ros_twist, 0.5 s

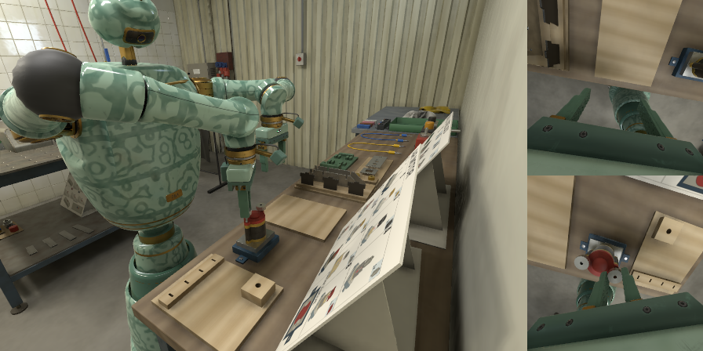R 460 -28 128, 0 0 -100, 50 -87 0, 23. L 381 223 149, 0 0 -100, -5 -100 0, 84. Base. Camera 811 -444 433, -53 76 -38, 83 56 -5

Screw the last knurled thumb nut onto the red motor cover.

right_twist: {linear: {x: -0.001, y: 0.001, z: -0.020}, angular: {x: 0.00, y: 0.00, z: 0.00}}
right_gripper: {position: 0.014}
left_twist: {linear: {x: 0.000, y: 0.000, z: 0.000}, angular: {x: 0.00, y: 0.00, z: 0.00}}
left_gripper: {position: 0.084}
cmd_vel: {linear: {x: 0.000, y: 0.000}, angular: {z: 0.000}}
